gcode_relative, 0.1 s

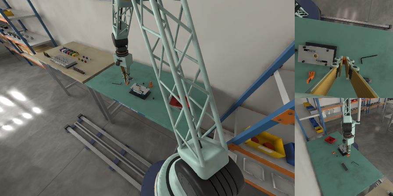R 820 89 95, 0 0 -100, 78 62 0, 10. Base. Head -21 48. Camera 55 183 686, 63 -24 -74, -35 -94 0

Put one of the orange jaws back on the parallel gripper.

G91 G1 X-10.0 Y-14.8 Z9.5 A-0.1 B0.0 C-0.2 S7.4
